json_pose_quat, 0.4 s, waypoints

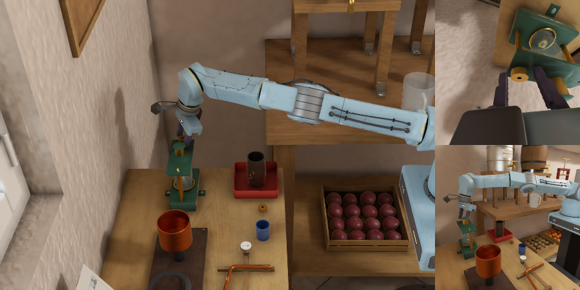R 821 -186 170, 31 2 -95, -46 88 -13, 40. Camera 544 1181 1224, 10 -78 -62, -100 -7 -6
{"arm": {"position": [0.821, -0.186, 0.170], "rotation": [0.153, -0.247, 0.956, -0.029], "gripper": 0.040}}

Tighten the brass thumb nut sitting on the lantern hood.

{"arm": {"position": [0.829, -0.172, 0.175], "rotation": [0.096, -0.620, 0.768, -0.126]}}
